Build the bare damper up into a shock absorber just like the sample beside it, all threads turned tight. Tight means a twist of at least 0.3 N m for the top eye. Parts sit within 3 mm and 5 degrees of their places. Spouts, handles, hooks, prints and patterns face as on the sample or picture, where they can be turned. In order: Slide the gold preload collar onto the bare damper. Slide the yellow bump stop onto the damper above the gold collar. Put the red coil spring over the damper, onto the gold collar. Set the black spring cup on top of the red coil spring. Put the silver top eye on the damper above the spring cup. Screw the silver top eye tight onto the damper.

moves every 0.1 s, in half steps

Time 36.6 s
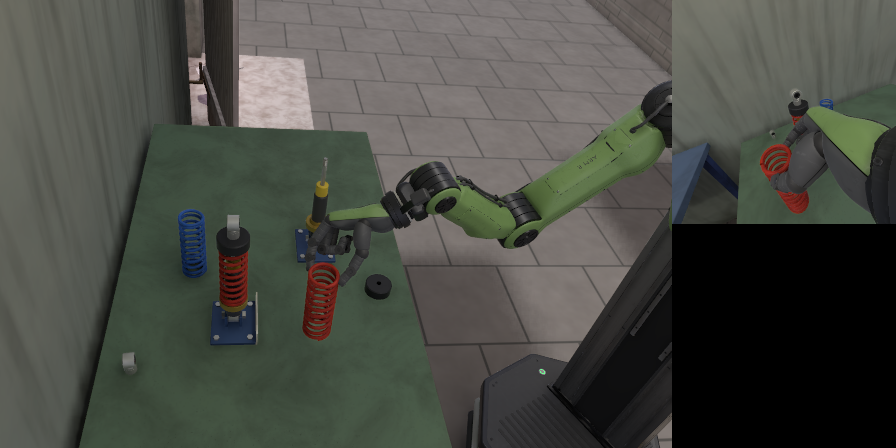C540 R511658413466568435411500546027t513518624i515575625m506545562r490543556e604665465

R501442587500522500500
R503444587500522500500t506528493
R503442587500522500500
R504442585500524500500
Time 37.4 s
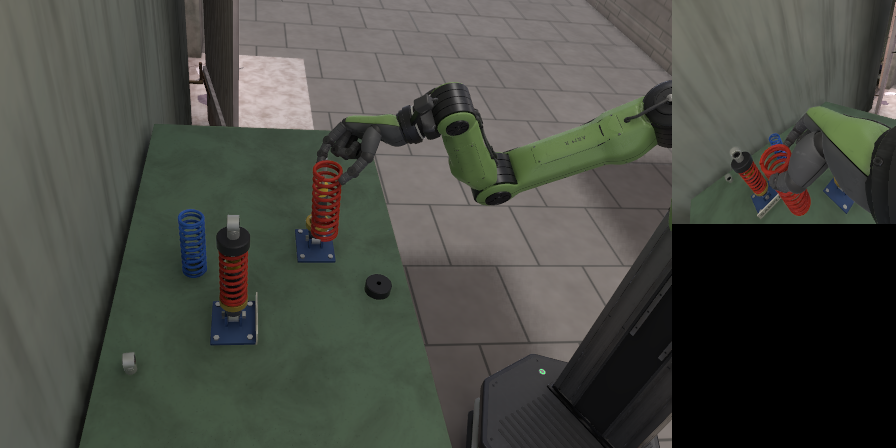C540 R510633453445568452434500576027t515518624i515575625m506545562r490543556e595656486

R504442585500526500500
R503444587502524500500
R503444587502524500500
R504446585500524500500
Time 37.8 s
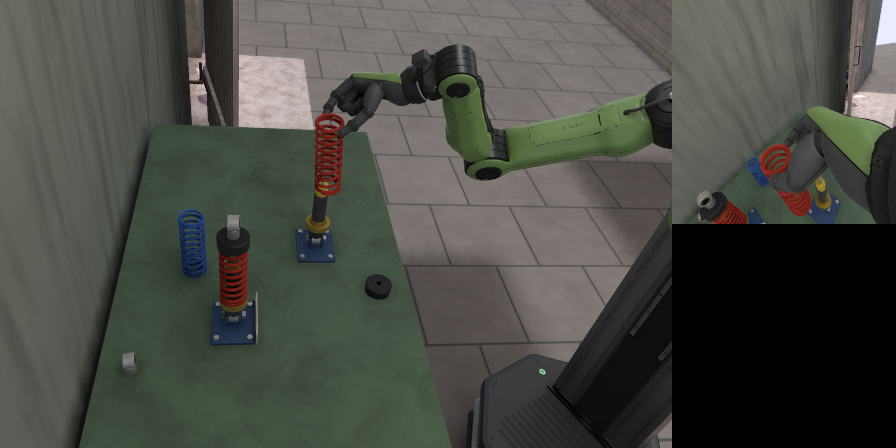C540 R510621473437568463450500586027t515518624i515575625m506545562r490543556e591648495

R504456579500524502500
R503468571500522500500
R503480559500518500500
R504490549500514500500
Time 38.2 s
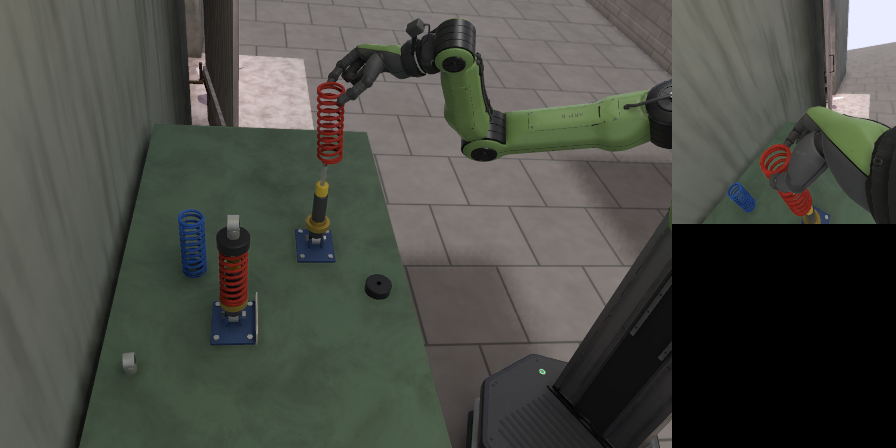C540 R510615487432568473463500593027t515518624i515575625m506545562r490543556e590641503

R504498533502510500500
R504500519502506500500
R503498508
hold
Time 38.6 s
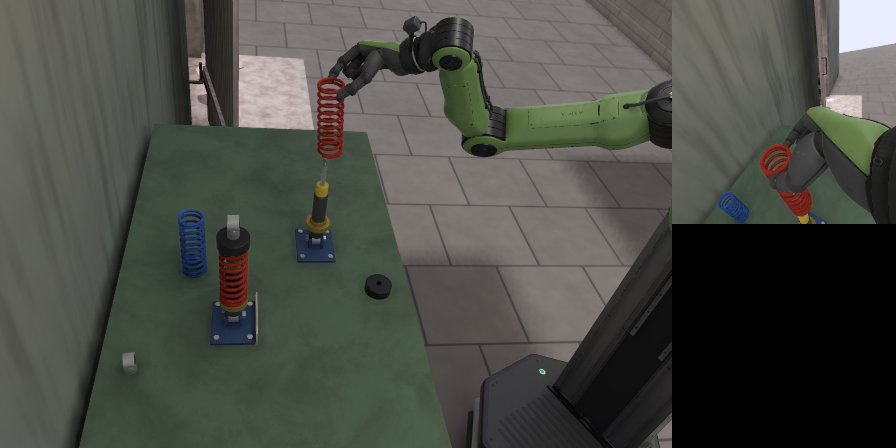C540 R510616491431568476467500594027t515518624i515575625m506545562r490543556e591641506

hold
hold
hold
hold
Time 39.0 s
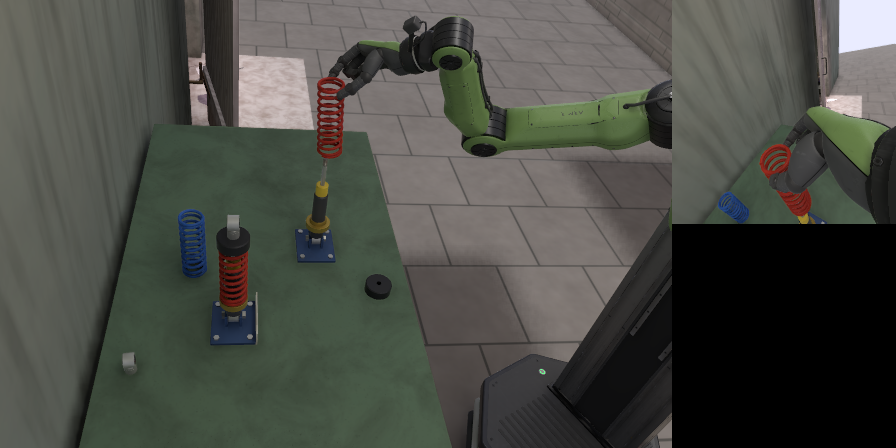C540 R510616491431568476467500594027t515518624i515575625m506545562r490543556e591641506

R504494499
hold
hold
hold
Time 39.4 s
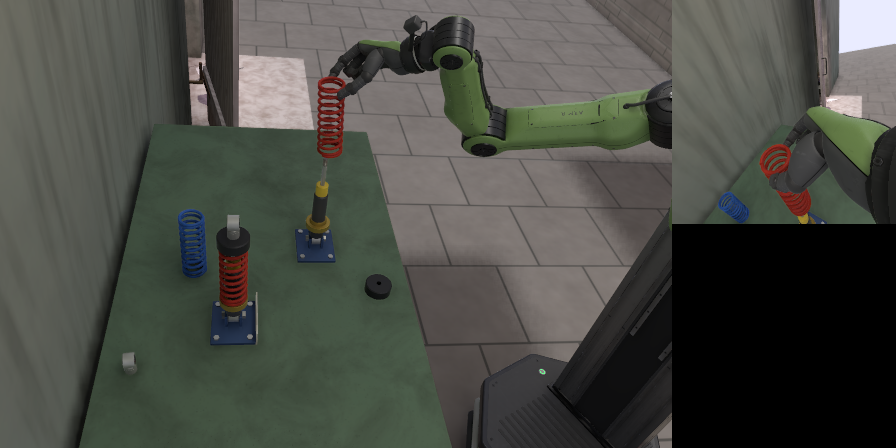C540 R511615491431568476467500594027t515518624i515575625m506545562r490543556e591641506

R504506499498502502500
R504518497
R502532498500502502500
R502544498500504504500
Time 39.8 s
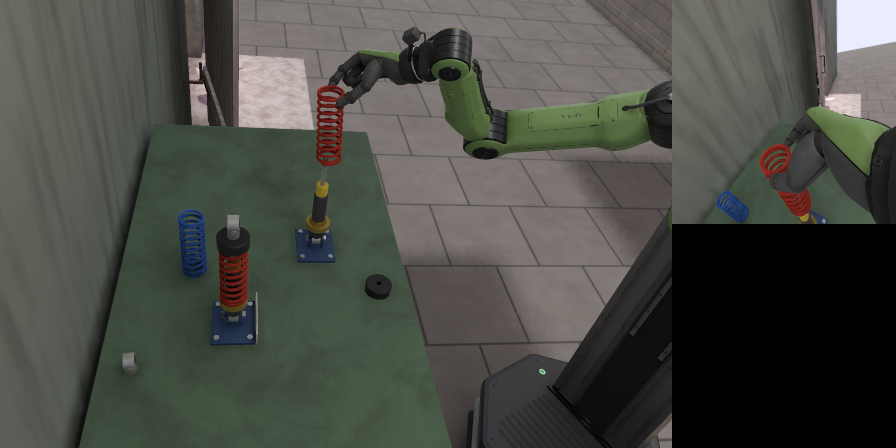C540 R511620491430567476468500595027t515518624i515575625m506545562r490543556e593643508

R504558499
R502568498
R502572498
R502572498
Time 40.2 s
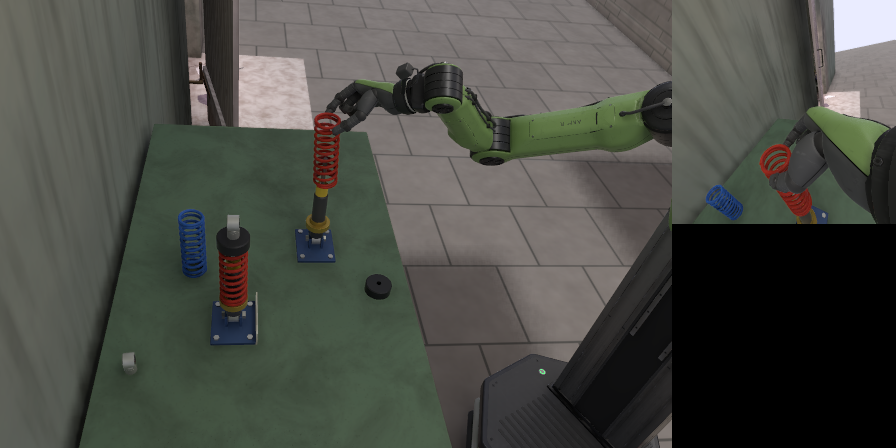C540 R511637491429566477469500595027t515517624i515575625m506545562r490543556e599650512

R502568498
R502566500498498500500
R502566498500496500500
R502562498500494500500
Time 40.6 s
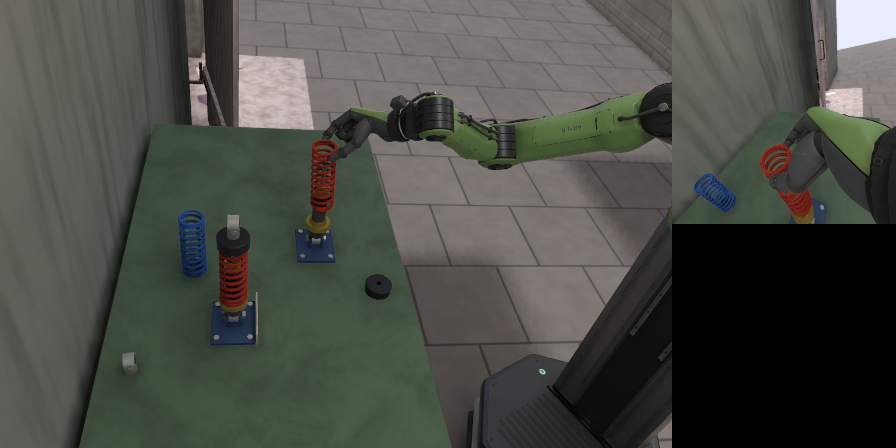C540 R511652491429566476468500595027t515518624i515575625m506545562r490543556e605656516

R502550498
R502536498500496500500
R502526498500496500500
R502518498
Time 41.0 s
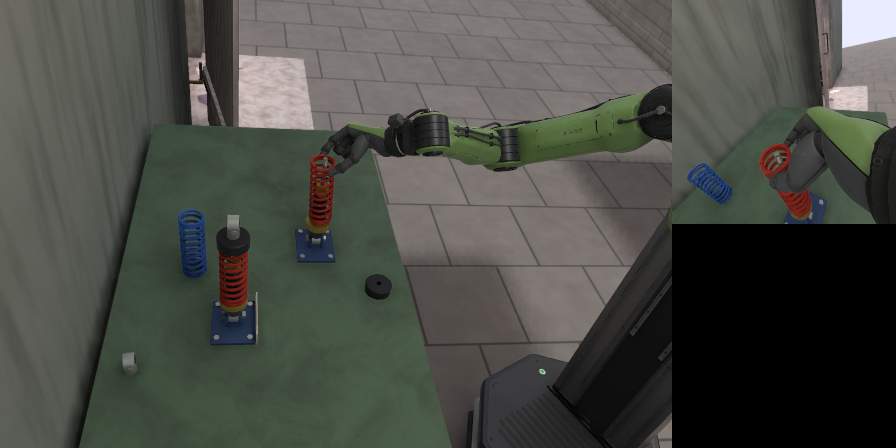C540 R511660491430566474465500594027t516517624i515575625m506545562r490543556e609659519

R502512498500498500500
R500514500t502528493
hold
hold
hold
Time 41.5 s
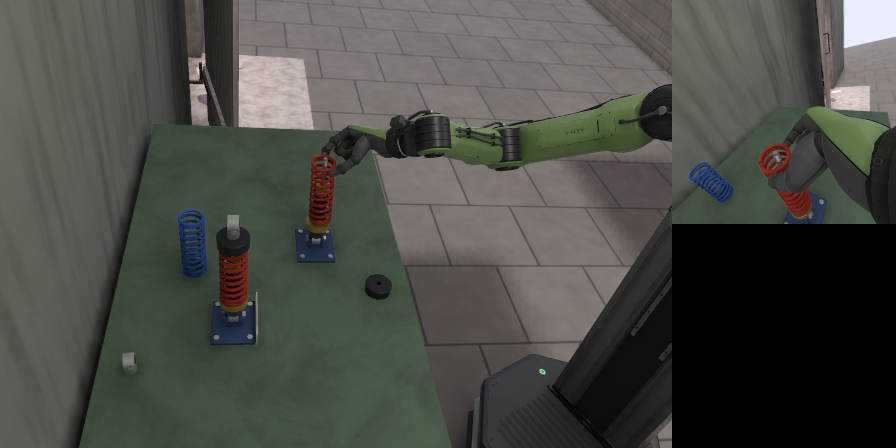C540 R511660491429565473464500593027t516517624i515575625m506545562r490543556e610659520

R500504500
R502496498498500502500
R504496499498500504500
R506494501499498506500
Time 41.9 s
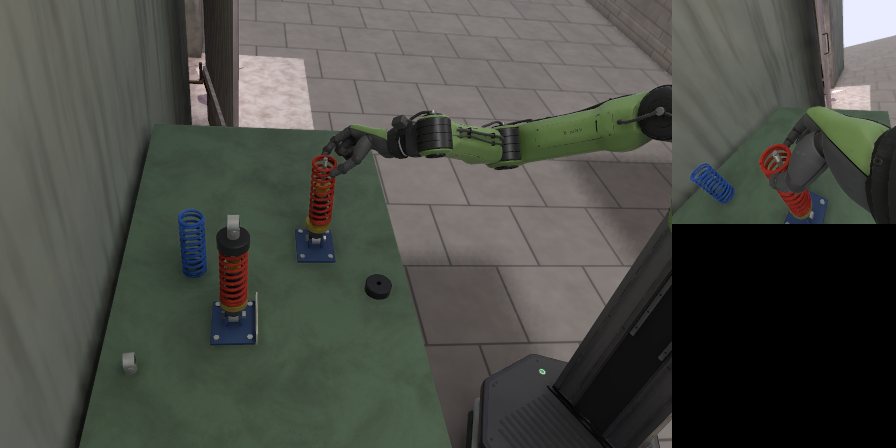C540 R512660491428564473464500593027t515518624i515575625m506545562r490543556e611659521

R506494501499498506500
hold
R502496498498498504500
R504496499
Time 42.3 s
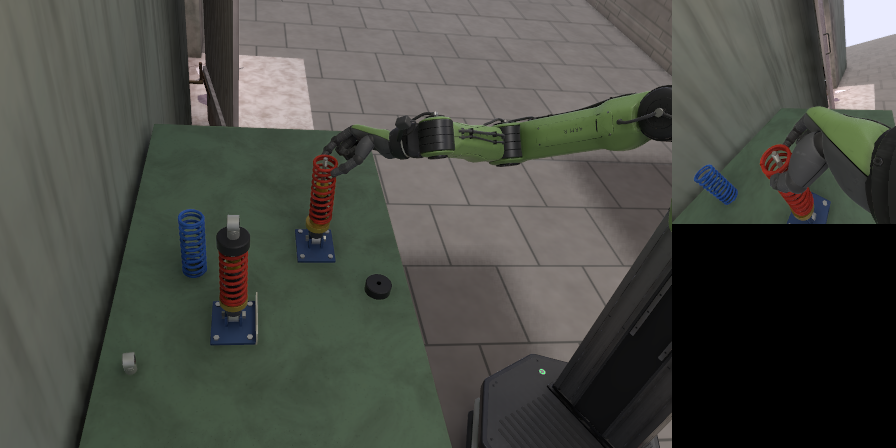C540 R512660491427561471463499593027t514518624i515575625m506545562r490543556e612658523

R504496499
hold
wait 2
R504494500
R508490503500502500500
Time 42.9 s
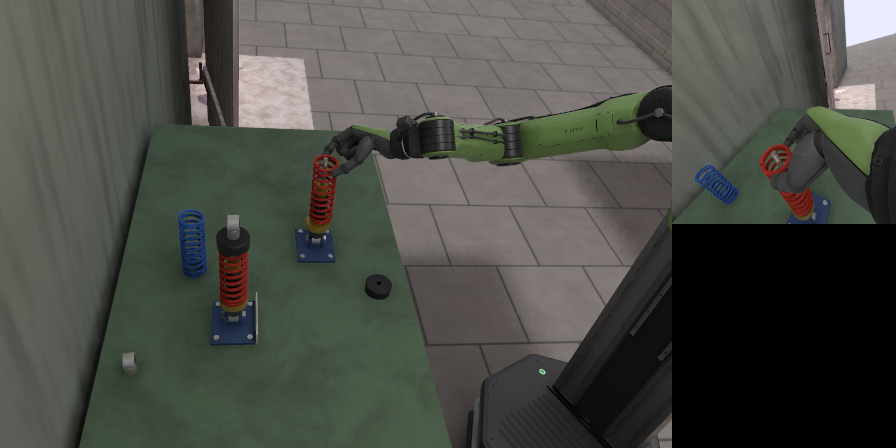C540 R513659491426561471463499593027t514518624i515575625m506545562r490543556e612658523

R512490503500504500500
R514494504
R512496503500502500500
R508496501
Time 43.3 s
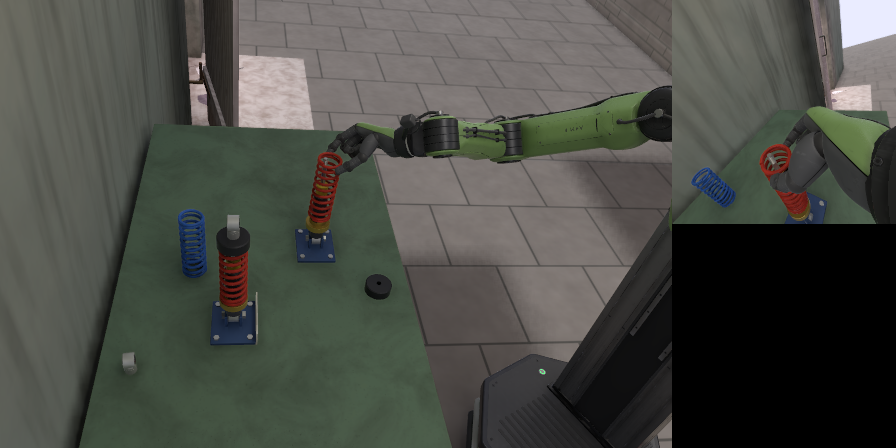C540 R515658492426561473465499594027t514518624i515575625m506545562r490543556e613657525

hold
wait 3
R502498498
R502498498498500500500
R502498498
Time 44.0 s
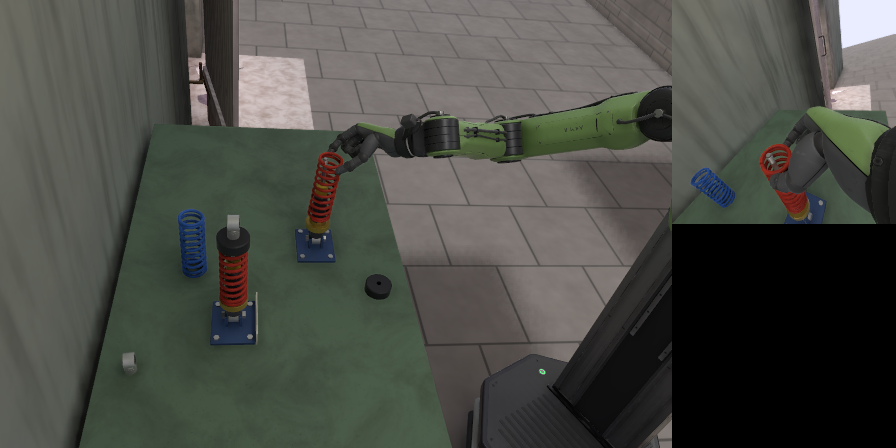C540 R515659492426561473466499594027t514518624i515575625m506545562r490543556e613657525

R502498498
R504500499498502500500
hold
R502500498
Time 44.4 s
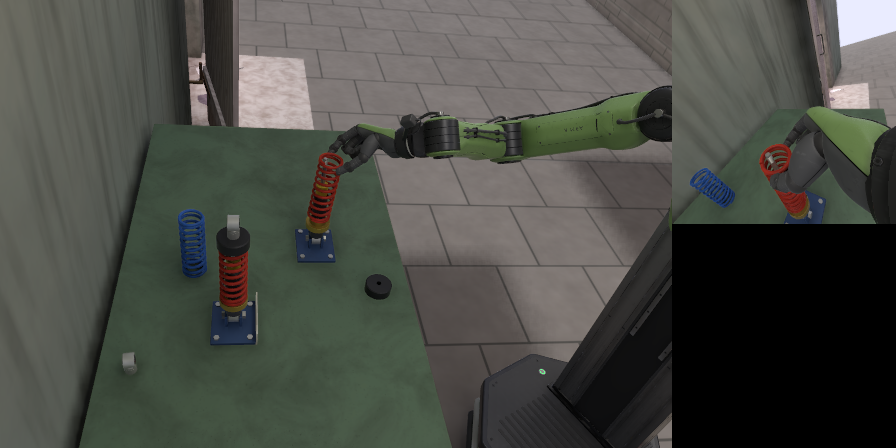C540 R515659492426561473467500594027t514518624i515575625m506545562r490543556e613657525

R502502498
R502504498
R502506498500498500500t505528493
R498506498
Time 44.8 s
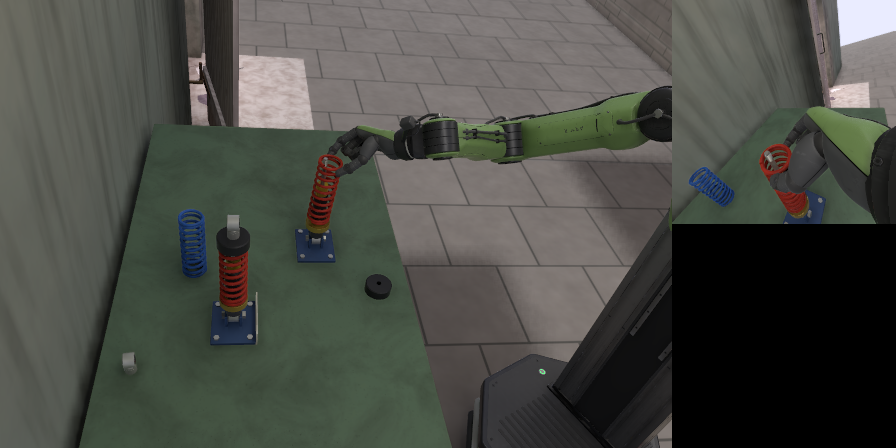C540 R515660492426561473466501594027t514518624i515575625m506545562r490543556e613658525

R497504496500496500500
R495504495
R493504495500498500500
R493500495500498500500
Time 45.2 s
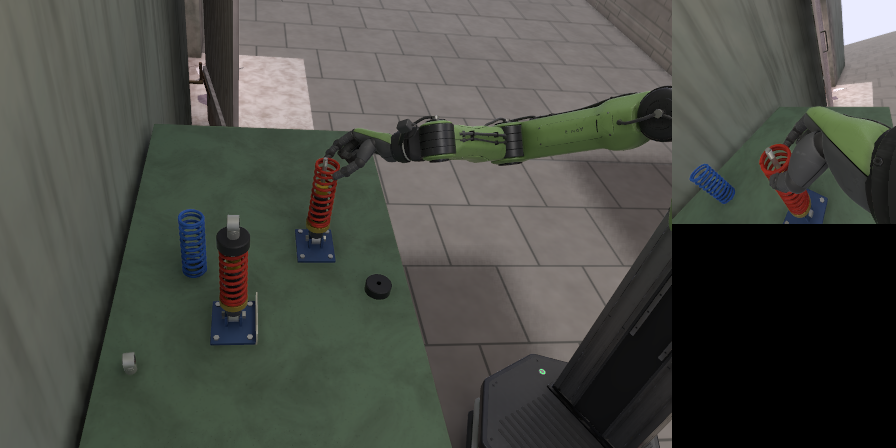C540 R513662492426561471464501593027t515518624i515575625m506545562r490543556e613658524

R497500496500498500500
hold
hold
R500500498t503521495i502479495
R500500498t501507499i501493499
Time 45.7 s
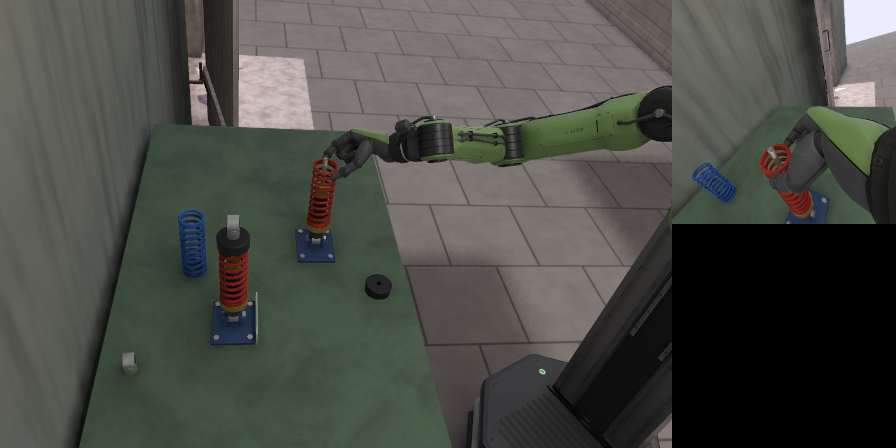C540 R512662491427561471463500593027t515517624i515575625m506545562r490543556e613659524

Rt500499500i500501500
Rt500498500i500502500
R502498498t500497500i500503500
Rt500496500i500504500
R504496500500502500500t500491500i500510500m500499505r500498504
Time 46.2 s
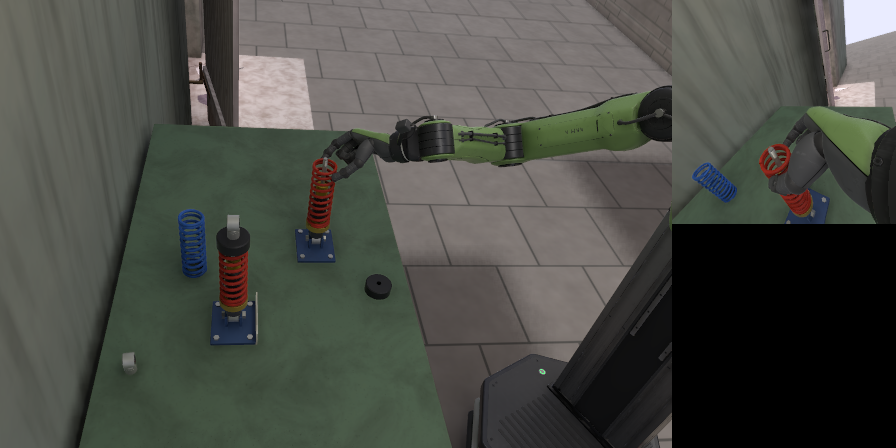C540 R513662491427561471463501593033t515514624i515579625m506545562r490543556e613659523

R510492503500504500500t500493500i500507500m500499506r500499505
R523482509500508500500m500500507r500499505
R539476509500512500500t500497500i500503500m500500506r500499505
R556490501500510498500t500494500i500506500m500500505r500499504
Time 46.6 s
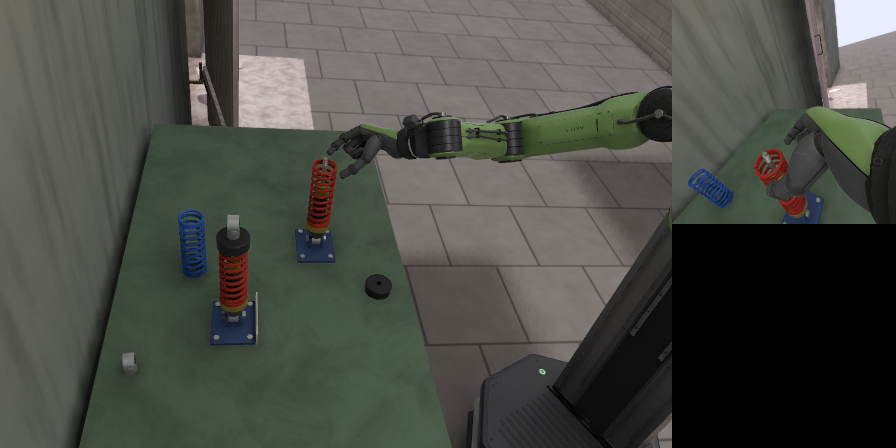C540 R518659493425561475469501595044t515506624i515587625m506544571r490541562e614657526

R564516488503502494500r500499504
R560548473503490490500m500500502
R549572462503478488500
R544584455505470489500
